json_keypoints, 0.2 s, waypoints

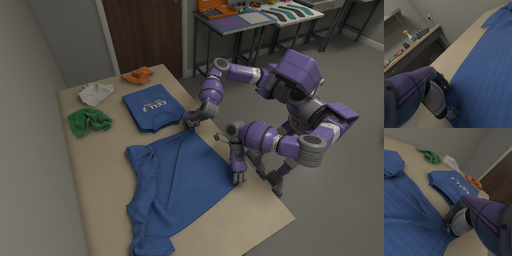R 619 -212 839, 1 -2 -100, 35 -94 2, 0, tips 13 42 123, 23 55 125, 4 57 126, -13 50 122. L 567 123 820, 1 2 -100, -31 -95 -3, 49, tips 15 -15 124, 21 -79 126, 4 -79 125, -13 -79 122. Base. Camera 1000 492 1697, -34 -60 -73, -88 48 2
{"right": {"points": [617.7, -209.5, 959.2, 615.2, -202.6, 839.0, 622.2, -221.4, 839.4], "thumb": [13.1, 41.8, 123.0], "index": [22.7, 54.5, 125.4], "middle": [4.5, 56.9, 126.1], "ring": [-12.8, 49.6, 122.1]}, "left": {"points": [566.4, 120.5, 940.3, 556.3, 90.8, 819.4, 577.9, 156.2, 821.2], "thumb": [15.2, -15.0, 124.3], "index": [21.0, -78.9, 125.5], "middle": [4.2, -78.8, 125.4], "ring": [-12.7, -79.4, 121.8]}, "base": [0.0, 0.0, 0.000]}

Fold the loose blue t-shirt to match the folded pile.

{"right": {"points": [617.7, -209.9, 958.8, 615.2, -203.0, 838.6, 622.2, -221.8, 839.0], "thumb": [19.7, 76.0, 103.9], "index": [19.2, 33.3, 115.1], "middle": [4.9, 43.2, 119.5], "ring": [-12.8, 49.4, 122.1]}, "left": {"points": [566.3, 120.5, 936.7, 556.3, 91.2, 815.8, 577.8, 155.9, 817.6], "thumb": [15.5, -15.1, 124.3], "index": [20.9, -78.9, 125.5], "middle": [4.2, -79.1, 125.3], "ring": [-12.7, -79.6, 121.9]}, "base": [0.7, 0.1, 0.000]}
